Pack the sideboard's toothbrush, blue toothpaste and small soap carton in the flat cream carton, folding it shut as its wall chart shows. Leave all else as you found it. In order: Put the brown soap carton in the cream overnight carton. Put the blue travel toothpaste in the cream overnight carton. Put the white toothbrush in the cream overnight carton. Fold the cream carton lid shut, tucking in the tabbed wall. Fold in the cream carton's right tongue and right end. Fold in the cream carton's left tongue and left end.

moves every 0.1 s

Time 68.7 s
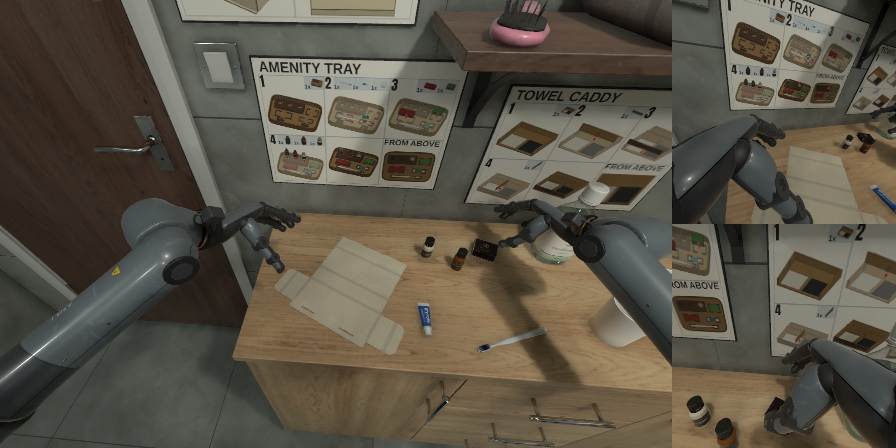C545 R595623364446580526529488595074t517510624i529603624m506598625r487538559e615596238 L475607344570571493491500400096t517513622i529394623m506393625r482393621e389599251

R514521507501502498500
R507512504
R502504501
R500500500
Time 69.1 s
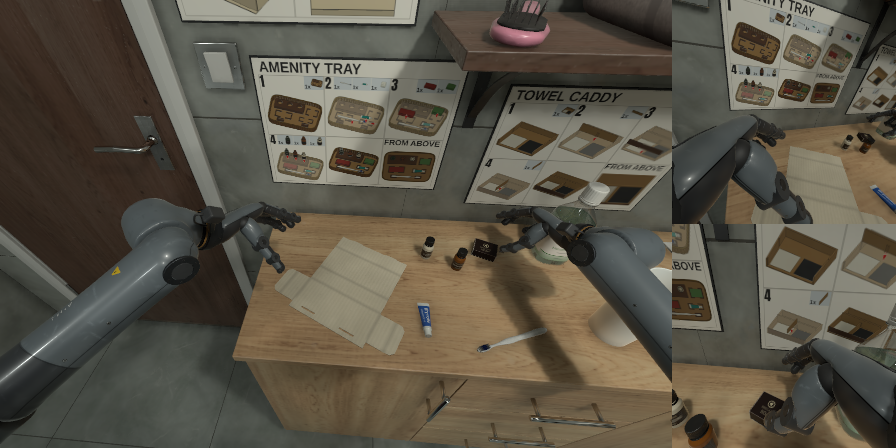C545 R599629366448581528530487594074t517510624i529603624m506598625r487538559e614597240 L475607344570571493491500400096t517513622i529394623m506393625r482393621e389599251

hold
R498502500
R492511500
R486520499500499500500
R486522499
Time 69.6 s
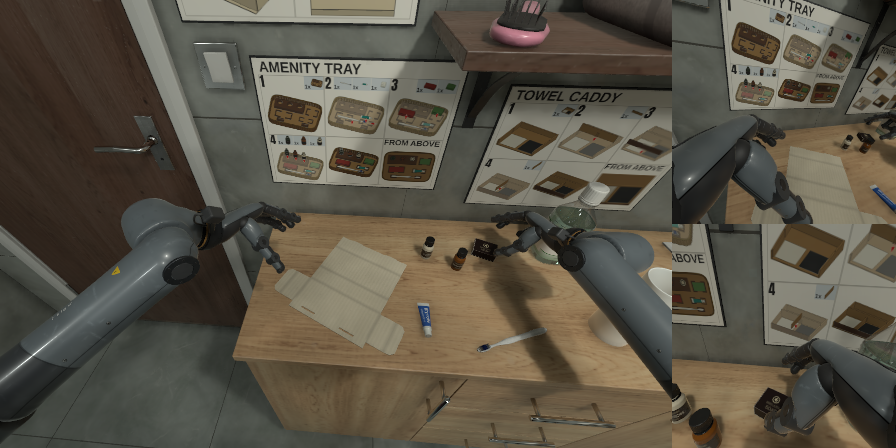C545 R596633366448581528530487595074t517510624i529603624m506598625r487538559e612599240 L475607344570571493491500400096t517513622i529394623m506393625r482393621e389599251

R490519500
R495516500
R498514500
R500509500
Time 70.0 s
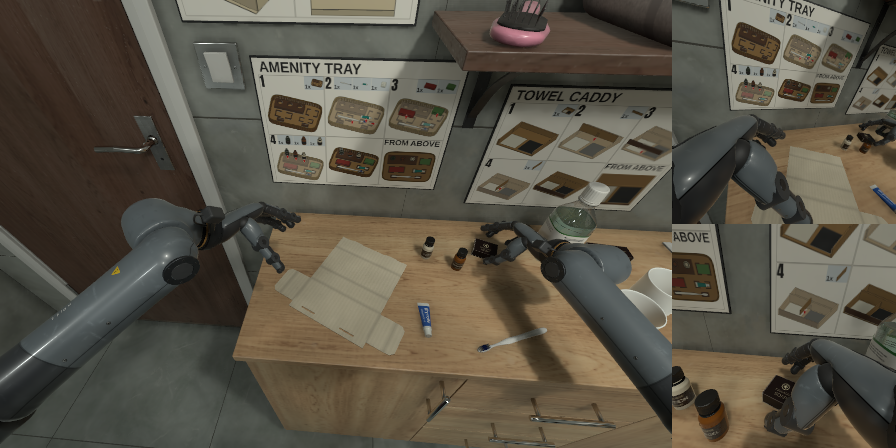C545 R593640366448581527529487595074t517510624i529603624m506598625r487538559e610602240 L475607344570571493491500400096t517513622i529394623m506393625r482393621e389600251

hold
hold
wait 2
Rt500504500m500493500
Rt500517500m500491500
